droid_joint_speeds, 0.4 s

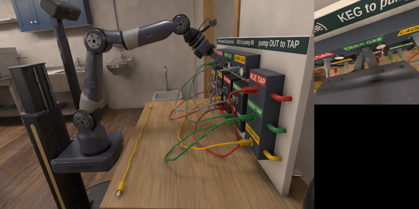R joints 2 26 55 1 54 -1, 687 -13 295, 71 -1 -71, -2 -100 -1, 15. Torso joints 352. Base. Camera 488 -757 404, -10 94 -34, 99 7 -10

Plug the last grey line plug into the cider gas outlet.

[0.00, 0.02, -0.02, 0.00, 0.01, 0.00, 0.77, 0.000, 0.000, 0.000, 0.000]
